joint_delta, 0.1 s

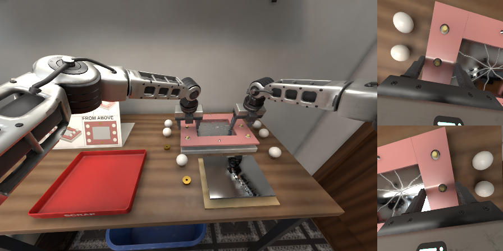R joints 101 25 -114 61 -79 63 26, 636 -187 831, 29 5 -96, 15 -99 0, 72. L joints 103 8 -117 64 97 -66 63, 599 57 831, 30 4 -95, 14 -99 0, 73. Torso joints 286. Base. Head 6 36. Camera 128 9 1176, 81 8 -58, 10 -100 0

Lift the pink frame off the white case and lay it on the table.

R513502506501505514497491 L513503509502506487495491 B500500500
